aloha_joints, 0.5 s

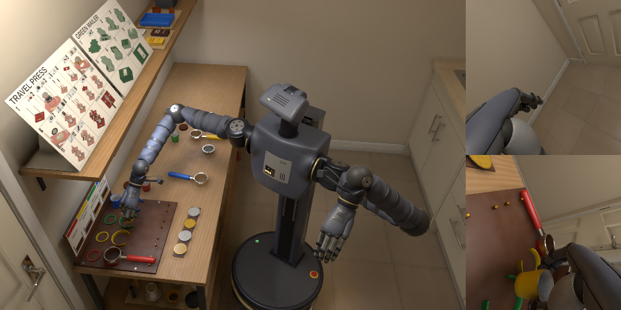R joints 71 87 -94 95 88 -22 -43, 521 -520 101, 31 -35 -89, 76 65 1, 43, tips 15 17 124, 24 75 125, 6 75 125, -10 42 56, -22 41 51. L joints 111 73 -60 113 92 -106 39, 420 350 485, 0 0 -100, -100 0 0, 96, tips 15 12 123, 21 -106 124, 4 -106 125, -13 -107 122, -28 -104 102. Torso joints 694. Base. Camera 1136 538 1440, -60 -45 -66, -59 81 -1
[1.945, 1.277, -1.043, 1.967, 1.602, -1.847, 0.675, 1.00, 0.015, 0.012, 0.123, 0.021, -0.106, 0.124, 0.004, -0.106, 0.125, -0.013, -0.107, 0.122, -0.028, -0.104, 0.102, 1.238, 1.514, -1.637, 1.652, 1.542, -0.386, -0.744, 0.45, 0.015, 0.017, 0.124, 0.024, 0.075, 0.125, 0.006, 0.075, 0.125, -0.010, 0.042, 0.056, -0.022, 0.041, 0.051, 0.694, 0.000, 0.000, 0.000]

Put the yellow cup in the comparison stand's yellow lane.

[1.946, 1.277, -1.043, 1.968, 1.603, -1.848, 0.675, 1.00, 0.015, 0.012, 0.123, 0.021, -0.106, 0.124, 0.004, -0.106, 0.125, -0.013, -0.107, 0.122, -0.028, -0.104, 0.102, 1.191, 1.158, -1.480, 1.044, 1.935, -0.529, -1.226, 0.29, 0.016, 0.029, 0.122, 0.023, 0.067, 0.124, 0.006, 0.068, 0.123, -0.011, 0.042, 0.056, -0.021, 0.041, 0.051, 0.694, 0.000, 0.000, 0.000]
